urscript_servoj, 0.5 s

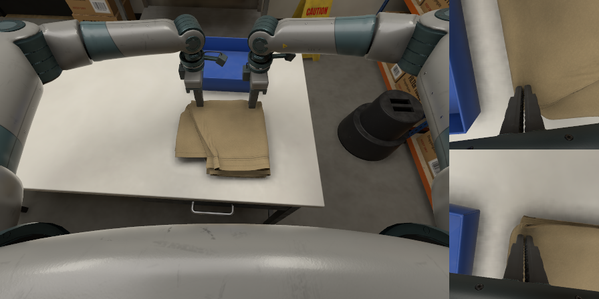R joints 81 26 -100 94 -99 77 -20, 608 -98 857, -1 0 -100, -100 0 1, 4. L joints 78 25 -95 93 78 -80 -21, 615 89 856, 0 -1 -100, -100 0 0, 4. Torso joints 752. Base. Head 0 63. Camera 120 0 1457, 45 0 -89, 0 -100 0
servoj([1.4134, 0.4460, -1.7424, 1.6431, -1.7303, 1.3435, -0.3464]) # right
rq_move(248) # right
servoj([1.3559, 0.4314, -1.6538, 1.6150, 1.3647, -1.4020, -0.3607]) # left
rq_move(248) # left
set_torso([0.752])
set_base([0.000, 0.000, 0.0000])
set_head([0.0009, 1.0973])

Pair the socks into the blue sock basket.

servoj([1.5209, 0.5403, -1.6939, 1.8089, -1.6537, 1.4333, -0.2937]) # right
rq_move(171) # right
servoj([1.4707, 0.5164, -1.6161, 1.7760, 1.4624, -1.4939, -0.3029]) # left
rq_move(169) # left
set_base([0.000, 0.000, -0.0002])
